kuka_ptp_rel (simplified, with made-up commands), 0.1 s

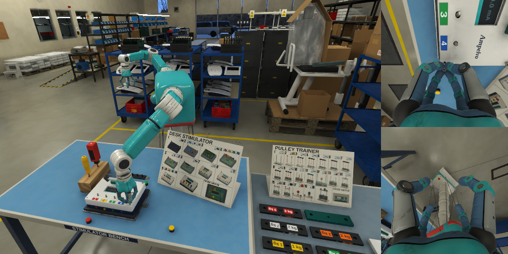R joints 110 93 -93 119 -66 89 45, 359 -360 322, -1 0 -100, -100 -1 1, 72, tips 0 -43 123, 43 0 123, 0 43 123, -43 0 123. L joints 47 107 -89 77 -59 55 -94, 269 723 98, 1 0 -100, 41 -91 0, 6, tips 0 10 123, 10 0 123, 0 -9 123, -9 0 123. Torso joints 554. Base. Camera 82 1439 800, -12 -88 -45, -99 15 -2

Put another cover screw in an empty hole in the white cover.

R: GRIP(71.9)
L: GRIP(0.0)
L: SET_index({index_x 0.0, index_y 0.0, index_z 1.0})
L: SET_ring({ring_x -1.0, ring_y 0.0, ring_z 1.2})
